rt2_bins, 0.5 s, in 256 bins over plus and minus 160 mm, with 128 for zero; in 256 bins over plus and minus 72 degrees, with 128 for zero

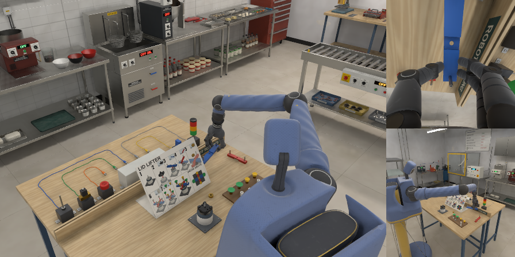R 926 -369 112, 14 -1 -99, 91 40 12, 28, tips 0 -26 176, 15 25 178, -15 25 178. Base. Camera -509 671 1372, 72 -44 -53, -53 -85 -1

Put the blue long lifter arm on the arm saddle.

0 67 140 178 104 108 176 233 128 128 128 128 128 128 128 128 128 128 128 128
